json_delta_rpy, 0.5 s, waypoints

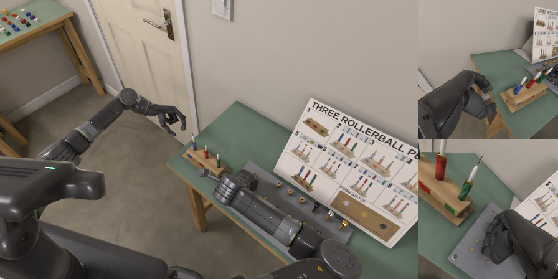R 458 -196 -3, 1 0 -100, 96 -29 0, 5, tips 18 32 106, 18 60 108, 7 44 69, -10 40 61, -21 40 56. L 614 89 59, -37 -56 -74, -84 54 1, 30, tips 15 -25 124, 23 -69 125, 6 -69 125, -10 -40 66, -21 -39 60. Base. Camera 17 -259 868, 57 21 -79, 29 -96 -5

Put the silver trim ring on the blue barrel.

{"right": {"position": {"x": 0.2, "y": -0.1, "z": 19.1}, "rotation": {"roll": 0.0, "pitch": 0.0, "yaw": 0.3}, "grip": 0.01, "thumb": {"thumb_x": 0.0, "thumb_y": 2.0, "thumb_z": -1.0}, "index": {"index_x": 0.8, "index_y": -4.0, "index_z": -2.0}, "middle": {"middle_x": 0.0, "middle_y": 0.0, "middle_z": -3.0}, "ring": {"ring_x": 0.0, "ring_y": 1.0, "ring_z": -3.4}, "little": {"little_x": -0.4, "little_y": 0.8, "little_z": -2.8}}, "left": {"thumb": {"thumb_x": 0.1, "thumb_y": 0.3, "thumb_z": 0.0}, "index": {"index_x": 0.2, "index_y": 0.0, "index_z": -0.1}, "middle": {"middle_x": 0.0, "middle_y": -0.2, "middle_z": 0.1}, "ring": {"ring_x": 0.0, "ring_y": 0.0, "ring_z": 0.1}, "little": {"little_x": -0.5, "little_y": 0.0, "little_z": 0.2}}, "base": {"forward": -0.1, "left": -0.1, "turn_left": 0.0}}
